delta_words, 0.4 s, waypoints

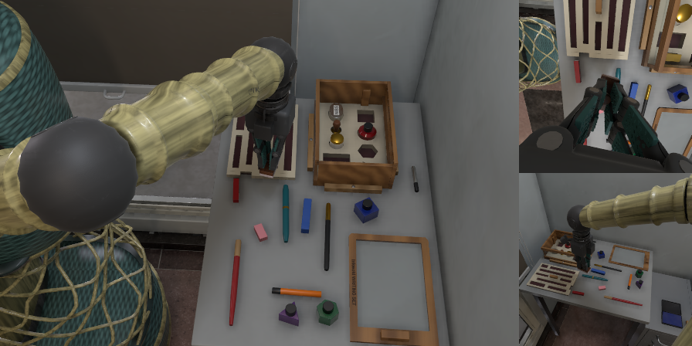R 9 933 784, 0 100 0, 96 0 -29, 10. Camera 1074, -1 78 62, 100 1 0

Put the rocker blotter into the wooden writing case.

R right 52 up 8 away 30 cw 27 close 10
